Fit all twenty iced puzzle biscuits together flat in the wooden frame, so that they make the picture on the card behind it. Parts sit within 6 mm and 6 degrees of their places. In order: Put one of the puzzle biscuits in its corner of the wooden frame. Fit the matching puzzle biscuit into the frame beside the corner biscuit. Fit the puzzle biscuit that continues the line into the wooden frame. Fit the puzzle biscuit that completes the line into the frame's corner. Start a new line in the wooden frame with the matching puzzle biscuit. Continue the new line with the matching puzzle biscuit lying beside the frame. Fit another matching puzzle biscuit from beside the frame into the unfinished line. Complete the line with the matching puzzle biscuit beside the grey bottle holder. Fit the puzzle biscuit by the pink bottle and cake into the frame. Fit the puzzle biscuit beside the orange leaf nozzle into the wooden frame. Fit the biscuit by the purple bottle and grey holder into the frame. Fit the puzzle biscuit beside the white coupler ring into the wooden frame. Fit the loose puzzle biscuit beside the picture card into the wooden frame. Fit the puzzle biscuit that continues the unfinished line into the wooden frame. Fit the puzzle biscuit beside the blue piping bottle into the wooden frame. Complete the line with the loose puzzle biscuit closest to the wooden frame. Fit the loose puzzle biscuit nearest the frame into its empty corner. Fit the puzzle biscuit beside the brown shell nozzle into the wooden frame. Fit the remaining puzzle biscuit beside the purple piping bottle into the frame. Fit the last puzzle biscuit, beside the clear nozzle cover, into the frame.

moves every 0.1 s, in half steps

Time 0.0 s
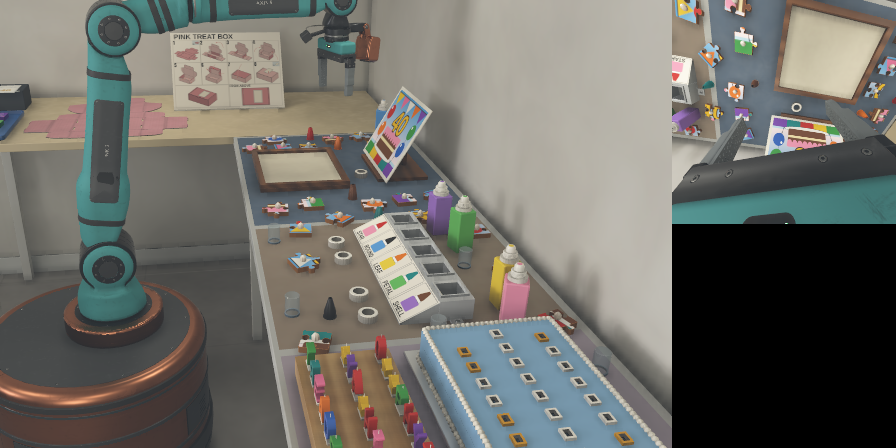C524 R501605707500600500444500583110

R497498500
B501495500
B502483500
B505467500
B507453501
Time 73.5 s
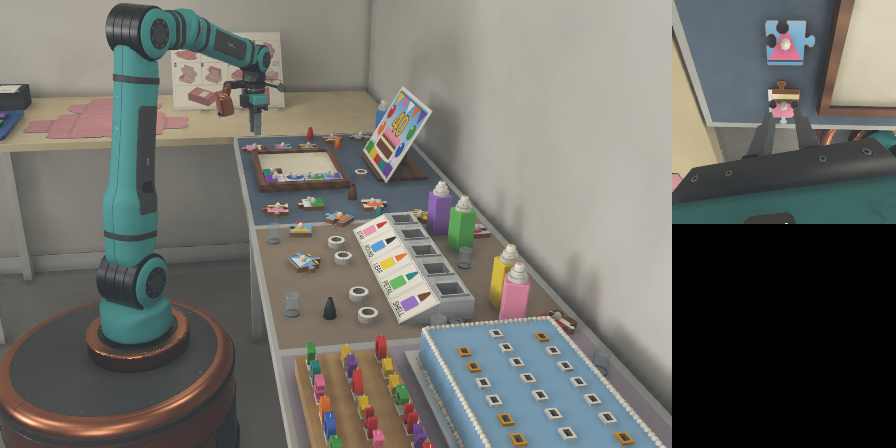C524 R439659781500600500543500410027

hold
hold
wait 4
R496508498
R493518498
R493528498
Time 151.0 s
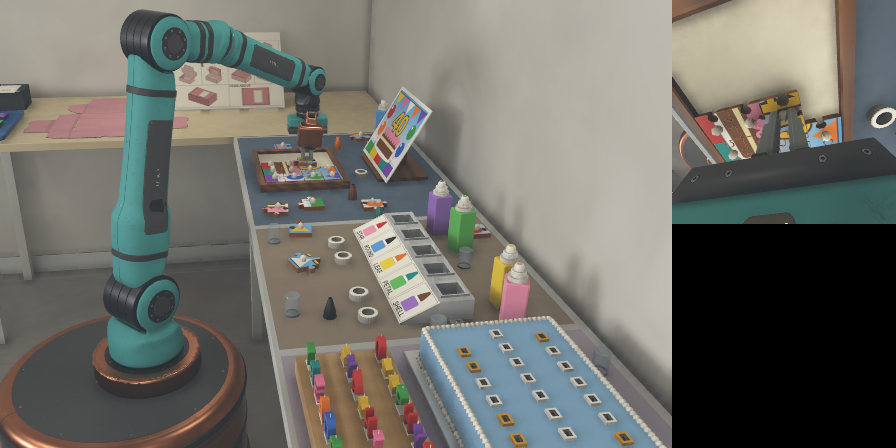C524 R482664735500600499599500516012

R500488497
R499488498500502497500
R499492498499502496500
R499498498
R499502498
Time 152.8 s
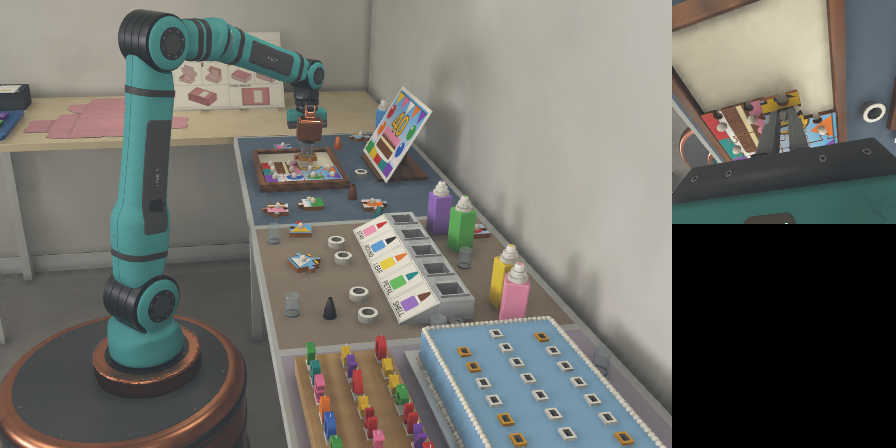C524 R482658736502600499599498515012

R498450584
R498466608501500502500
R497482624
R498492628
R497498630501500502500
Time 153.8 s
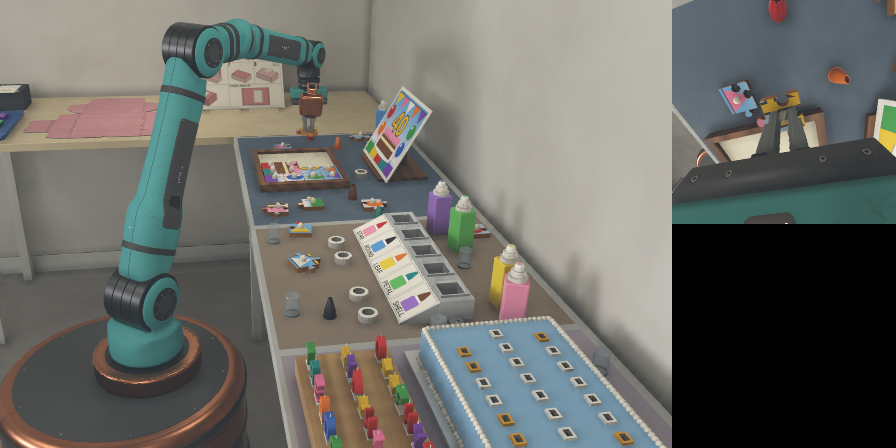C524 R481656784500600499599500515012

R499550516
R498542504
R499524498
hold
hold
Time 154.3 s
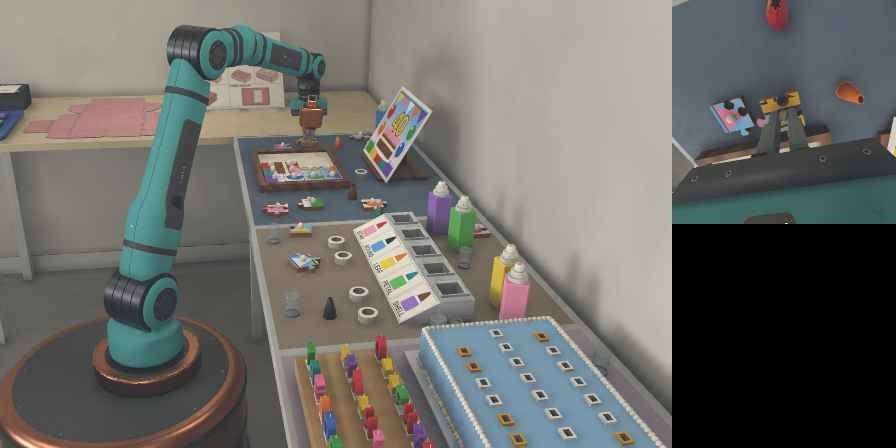C524 R481665787500600500599500515012

hold
R499498498
R499502498
R499506498
R498510497
R498510497
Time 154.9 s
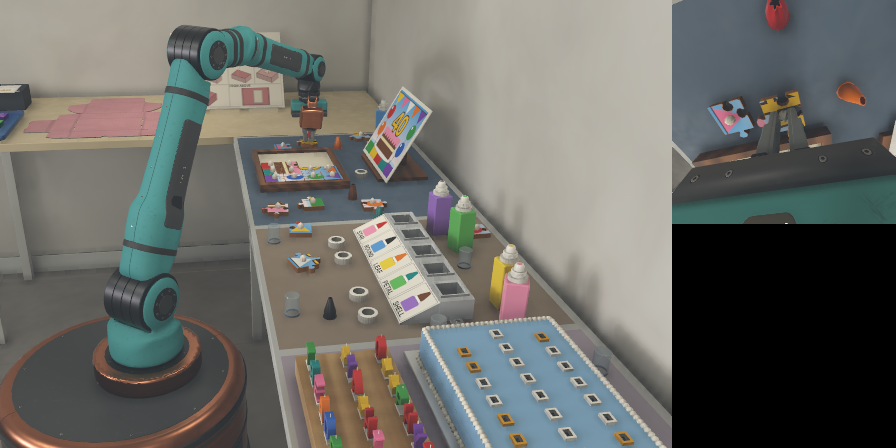C524 R481666787500600500599500515012

R498510497
R499510498
R499512498
R499512498
R499510498
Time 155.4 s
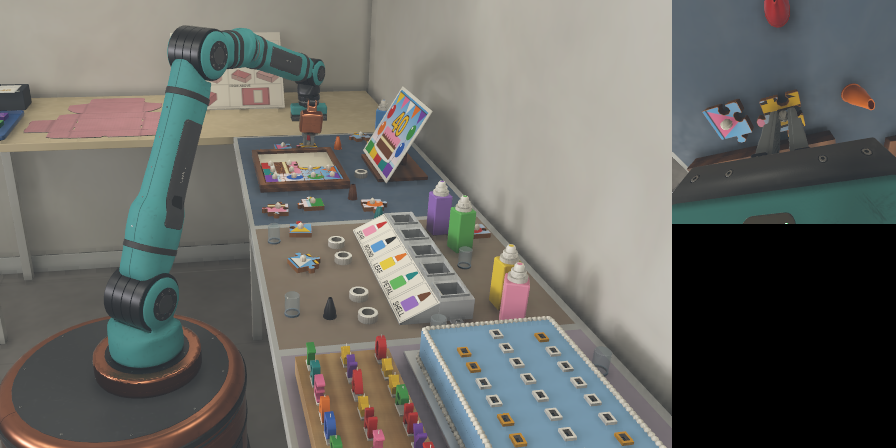C524 R481669787500600500599500515012

hold
hold
hold
R499500498500500500515
hold
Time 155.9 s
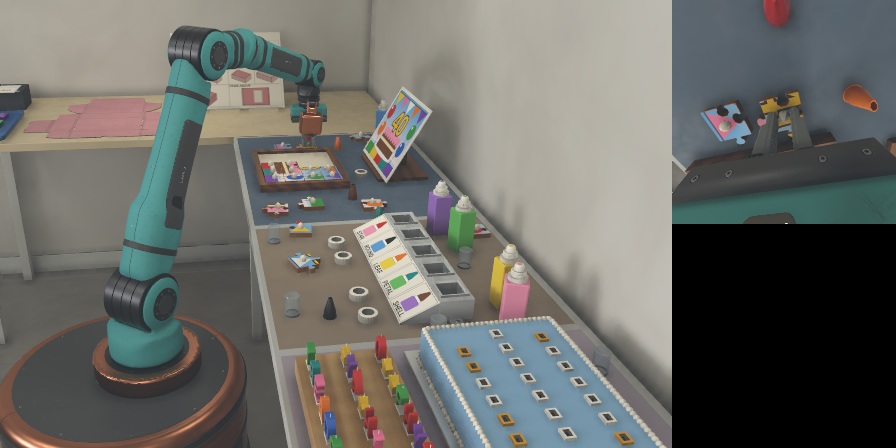C524 R481670787500600500599500515026

hold
hold
R500490497
R500476497
R499462498
R499450498
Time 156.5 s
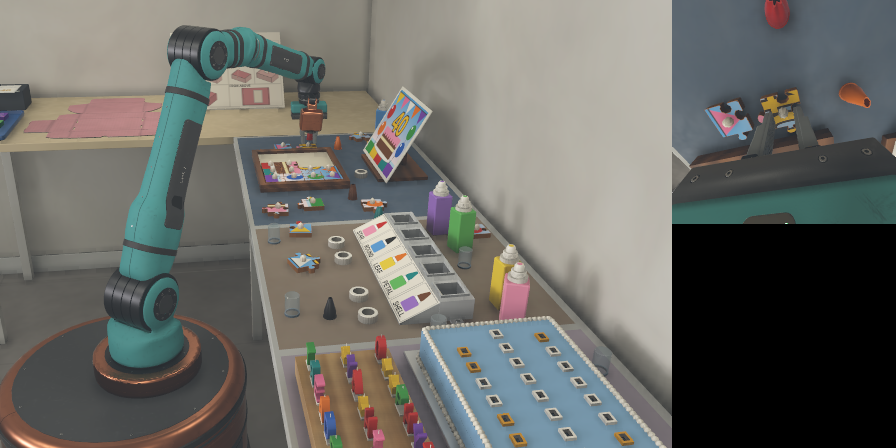C524 R481666787500600500599500515027

R499452498
R499458498
R499470498
hold
hold
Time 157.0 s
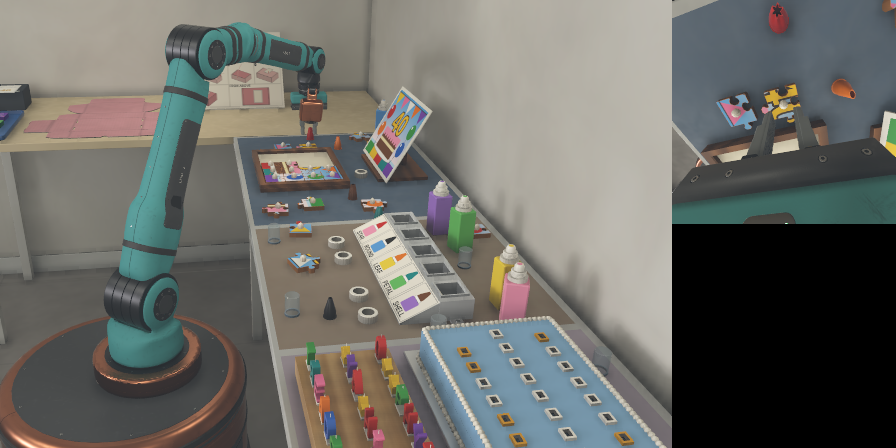C524 R481660787500600500599500515027

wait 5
R499506498
R499516498
R499528498
R498532497
R499532498
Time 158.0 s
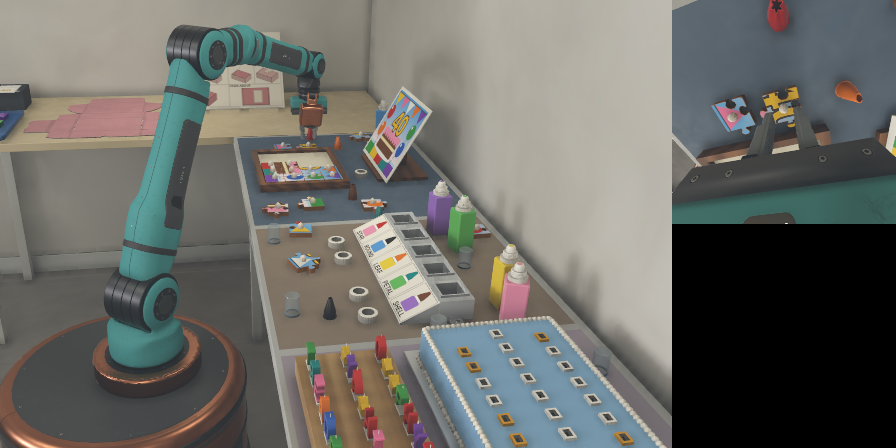C524 R481664787500600500599500515027

R499528498
R500522497
R500514497
R499506498
R499502498
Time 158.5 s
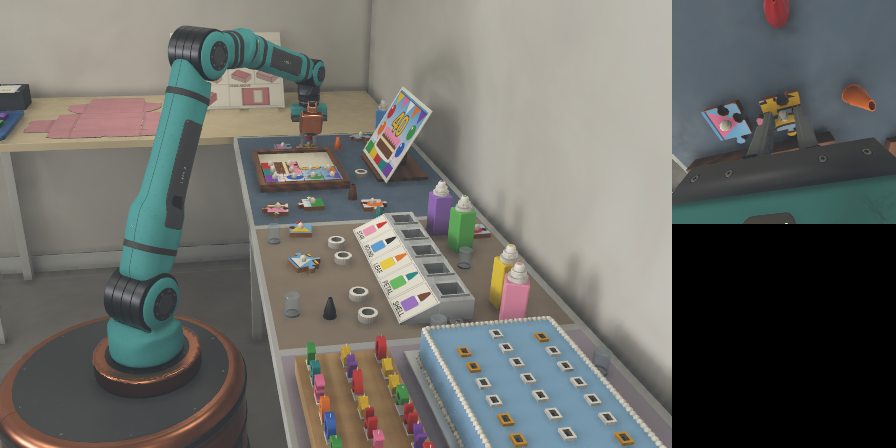C524 R481669787500600500599500515027

hold
R499498498500500500483
hold
R499496498
hold
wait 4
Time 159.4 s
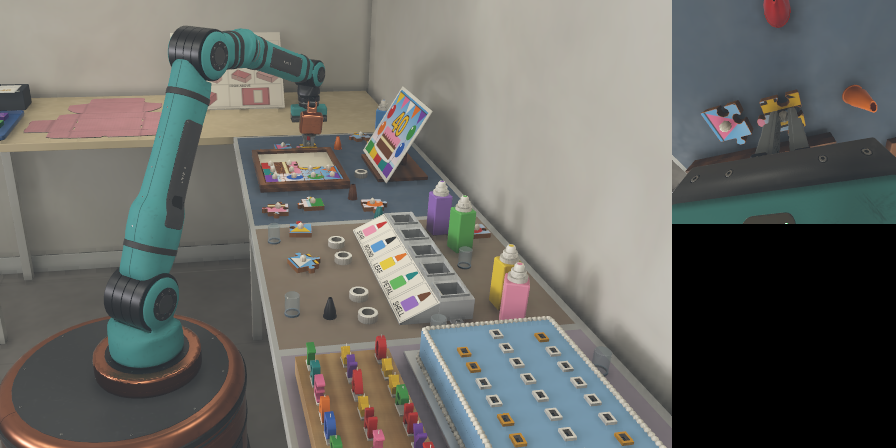C524 R481670787500600500599500515012

R498476497
R499454496
R500424490
R501408477
R500416443
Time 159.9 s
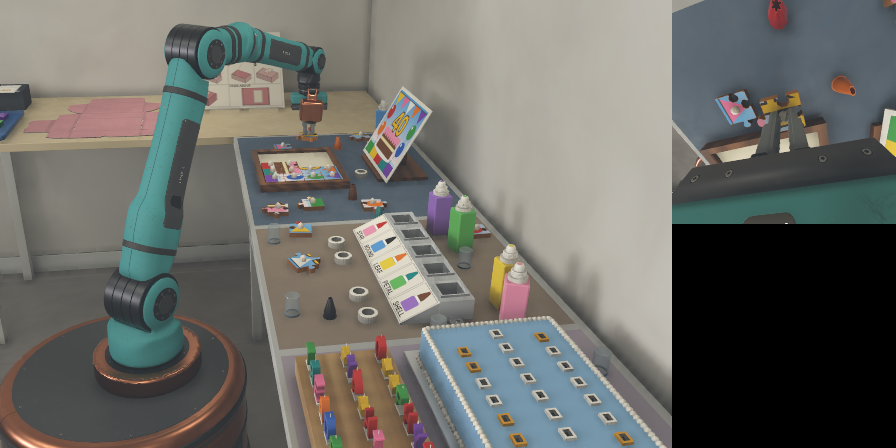C524 R481657785500600500599500515012

R500438403
R500464373
R502480362
R501492360
R502500362
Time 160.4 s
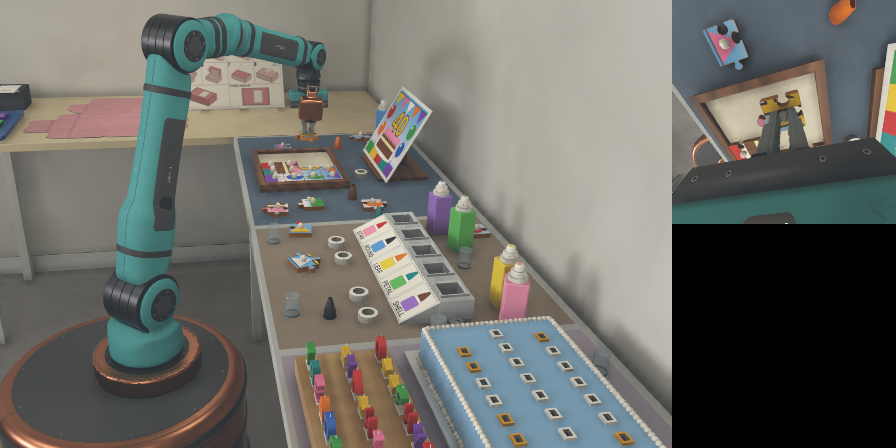C524 R482652758500600500599500515012

R500508366
R500516376
R500530400
R500542430
R500546460
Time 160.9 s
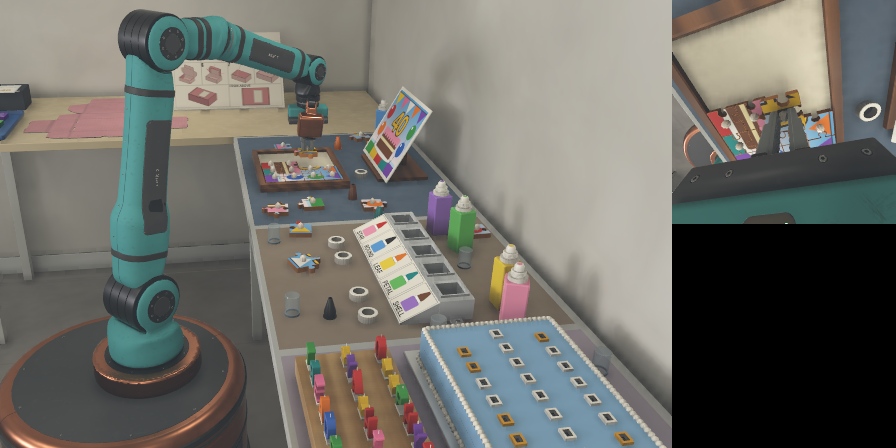C524 R482658736500600500599500515012

R500540483
R498524494
hold
hold
hold
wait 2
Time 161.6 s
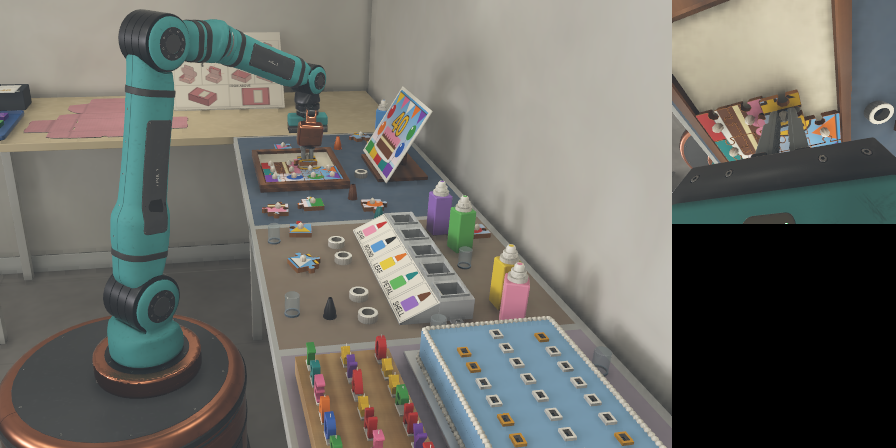C524 R482662735500600500599500515012

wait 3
R500498497
R500500497
R498504497
R498506497
R498508497
R499510498
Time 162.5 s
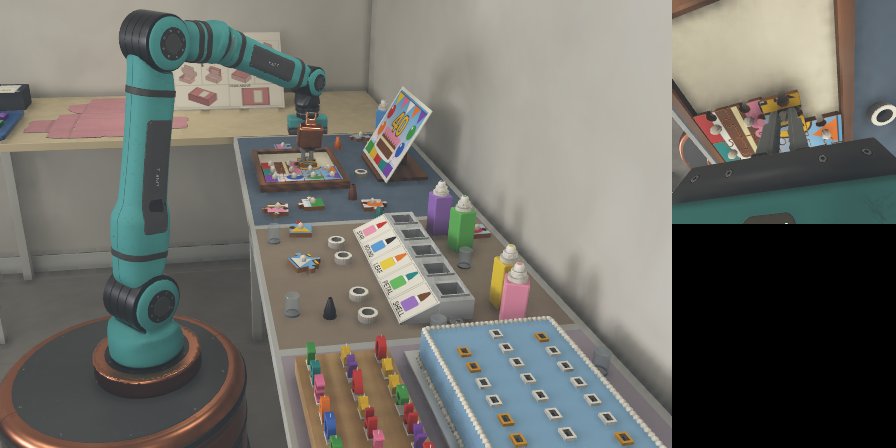C524 R482664734500600500599500515012

R499510498
R499510498
R500508497
hold
R499502498
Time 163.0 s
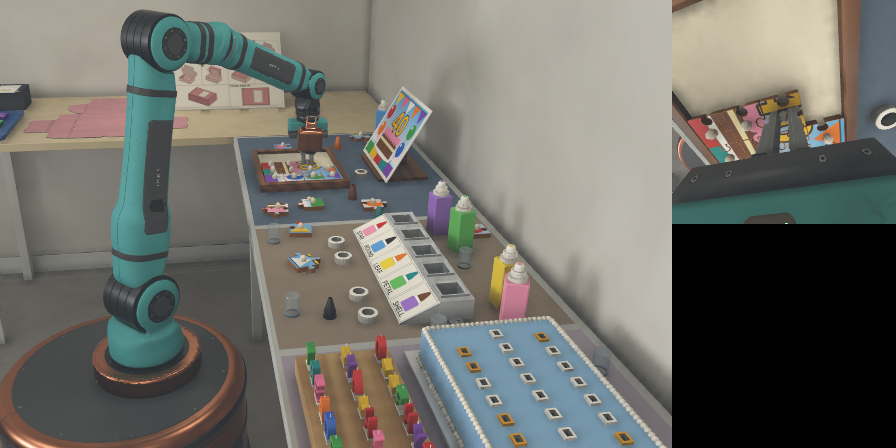C524 R482666734500600500599500515012

hold
hold
R499500498500500500515
hold
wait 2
R499486496
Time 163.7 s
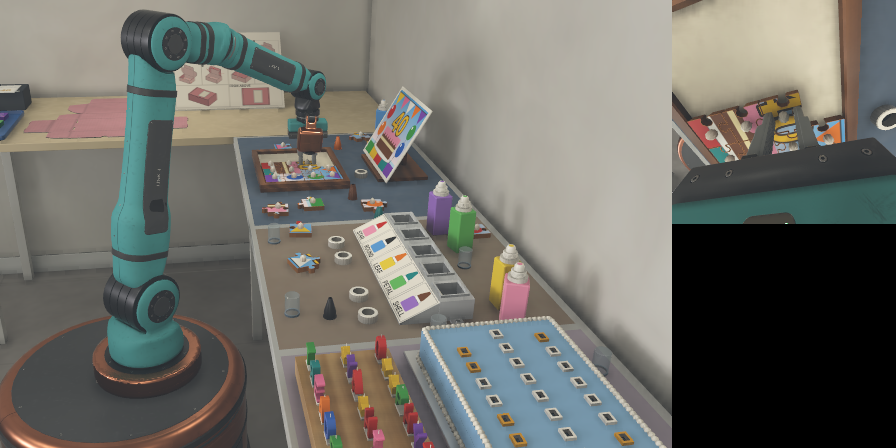C524 R482667735500600500599500515027

R499468496
R499450478
R499444448
R500450413
R501462384500498500500
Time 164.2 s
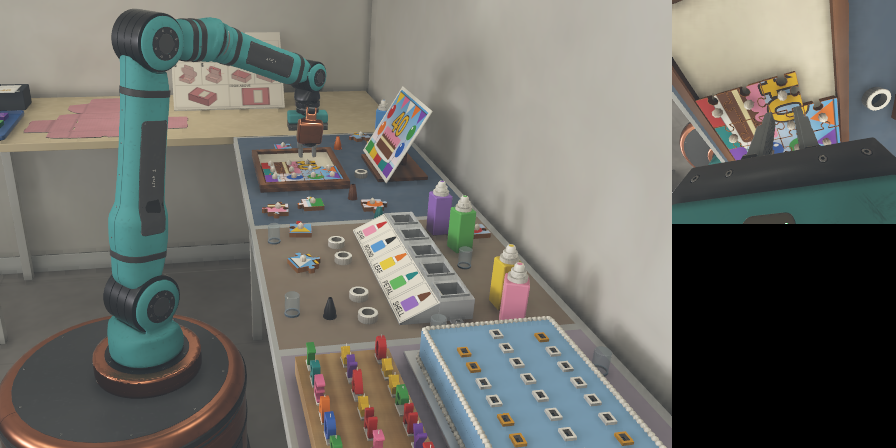C524 R482658727500600500599500515027

R502476369
R503482363
R503488360
R501490360
R502492359
